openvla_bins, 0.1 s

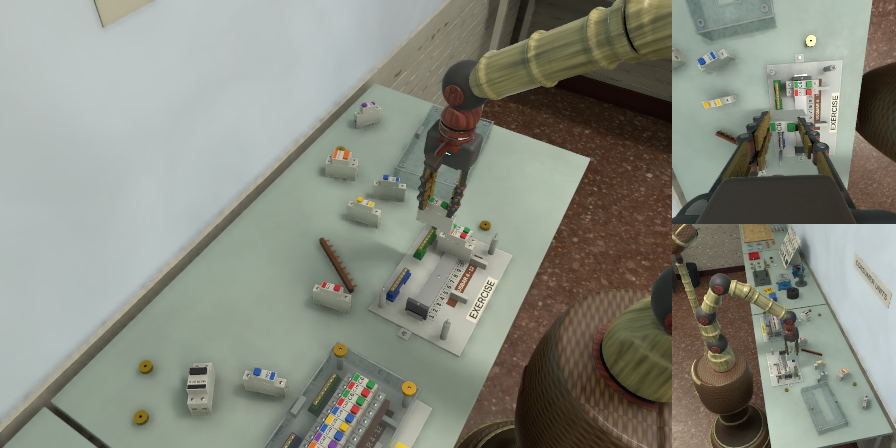R 209 -44 1108, -2 66 75, 84 42 -35, 43. Base. Camera 975, 0 -67 -74

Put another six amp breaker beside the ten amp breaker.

136 136 130 128 128 127 63 128 128 128
